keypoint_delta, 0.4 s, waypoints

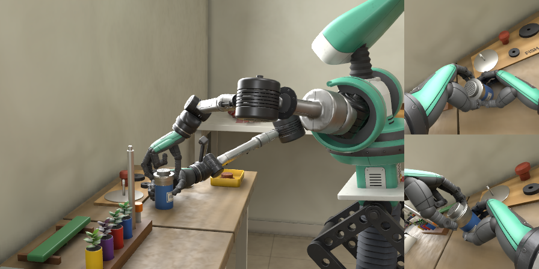R -109 457 1452, -21 25 -95, -98 0 21, 47, tips 15 17 124, 22 78 125, 5 79 125, -12 79 122, -28 75 109. L -111 406 1451, 1 100 -1, 100 -1 -1, 55, tips 16 -11 124, 24 -81 126, 6 -81 125, -9 -40 58, -21 -40 53. Base. Camera 1364, 0 19 98, 100 0 0

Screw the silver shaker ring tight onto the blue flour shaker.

R500501500485501504515501497t501530492i499483497m500491498r500495499l500500500 L501499498464501460531500543t500484498i500506499m500510498r499499499l500498498
